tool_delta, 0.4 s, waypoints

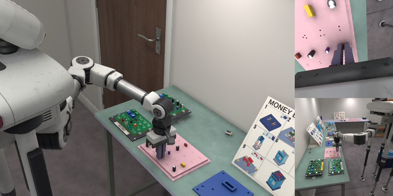R 59 925 1056, 0 100 0, -82 -1 -57, 6. Base. Camera 953, 0 53 85, 100 -1 0

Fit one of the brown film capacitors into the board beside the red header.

R499500492500500500494 B500500500
